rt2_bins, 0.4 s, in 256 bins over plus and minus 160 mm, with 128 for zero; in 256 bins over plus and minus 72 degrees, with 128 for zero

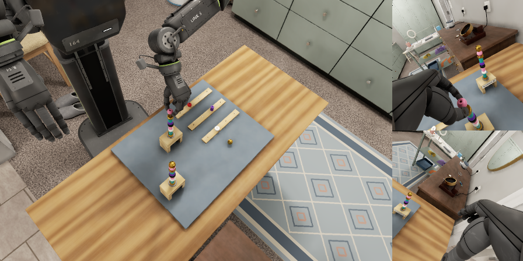R 499 -218 447, 0 0 -100, 100 0 0, 81, tips 13 -10 103, 18 89 104, 3 90 105, -11 90 102, -24 88 86. L 501 56 228, 4 -31 -95, -99 -15 0, 7, tips 13 -25 104, 13 -51 105, 5 -37 56, -8 -35 50, -18 -34 45. Base. Camera 873 -192 892, -36 35 -87, 61 79 7

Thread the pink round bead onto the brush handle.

0 128 128 128 128 128 128 0 128 128 128 128 128 128 128 128 128 128 128 128 128 128 128 128 128 123 128 128 128 255 128 128 128 128 128 128 128 128 128 128 128 128 128 128 128 128 128 128
